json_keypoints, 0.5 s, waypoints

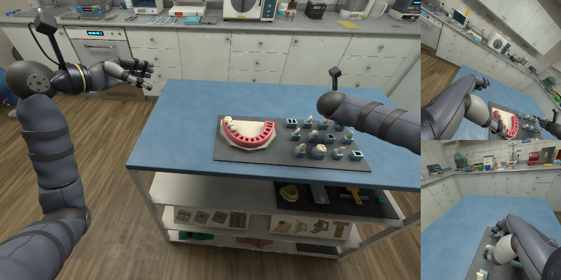R 730 -382 85, 67 0 -74, 1 -100 0, 18, tips 15 24 124, 15 70 126, 6 43 74, -10 40 66, -22 39 59. L 567 210 290, 26 -90 -35, -96 -29 5, 96, tips 15 12 123, 21 -106 124, 4 -106 125, -13 -107 122, -28 -104 102. Camera 130 8 524, 69 7 -72, 10 -100 0
{"right": {"points": [649.8, -382.4, 174.3, 730.0, -363.2, 85.2, 730.3, -401.0, 85.3], "thumb": [14.9, 23.9, 124.3], "index": [15.0, 70.2, 125.8], "middle": [5.9, 43.2, 73.8], "ring": [-10.1, 40.4, 65.9], "little": [-21.5, 39.1, 59.4]}, "left": {"points": [535.9, 318.6, 331.1, 511.2, 193.4, 292.6, 622.0, 227.2, 286.6], "thumb": [15.0, 12.0, 123.1], "index": [21.1, -105.6, 124.2], "middle": [4.0, -106.2, 125.3], "ring": [-12.6, -106.9, 121.5], "little": [-28.1, -104.4, 102.2]}}

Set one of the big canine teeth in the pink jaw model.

{"right": {"points": [649.9, -380.7, 154.0, 730.1, -361.6, 64.8, 730.4, -399.1, 64.9], "thumb": [14.7, 23.2, 124.3], "index": [15.0, 68.9, 124.9], "middle": [5.8, 43.5, 74.1], "little": [-20.6, 39.2, 59.3]}, "left": {"points": [535.6, 318.8, 331.2, 511.1, 193.6, 292.6, 621.9, 227.5, 286.7]}}
